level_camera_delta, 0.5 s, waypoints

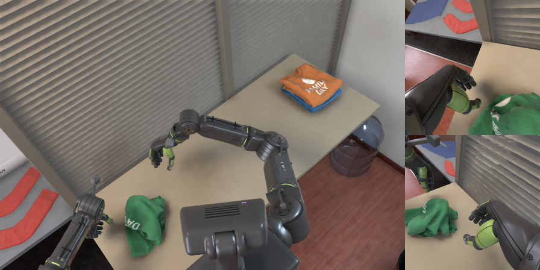R -271 1107 718, -10 93 -36, -92 5 38, 36, tips 15 22 124, 21 72 126, 4 72 126, -13 73 122, -27 75 109. L -486 1197 547, 33 94 13, 94 -33 -1, 31, tips 14 -24 124, 21 -69 125, 4 -70 125, -13 -70 122, -28 -72 109. Base. Camera 1290, -9 79 60, 99 12 0

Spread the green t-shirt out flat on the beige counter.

R500500500t500500500i500500500m500500500r500499500l500499500 L518559515485476505499t500500500i500501500r500500500l500500500 B500500500
